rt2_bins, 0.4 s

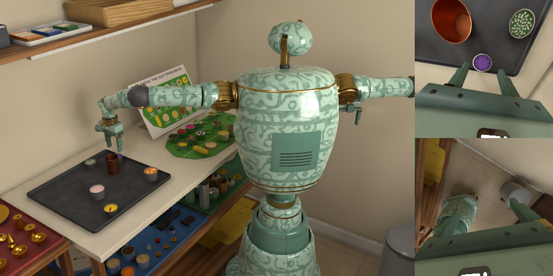R 339 -389 92, 0 0 -100, 0 -100 0, 110. L 269 719 82, -2 0 -100, 68 73 -2, 64. Base. Camera -1391 404 994, 88 -6 -47, -8 -100 -3

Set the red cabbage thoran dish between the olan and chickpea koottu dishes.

0 128 128 128 128 128 128 0 126 124 97 128 128 128 107 128 128 128
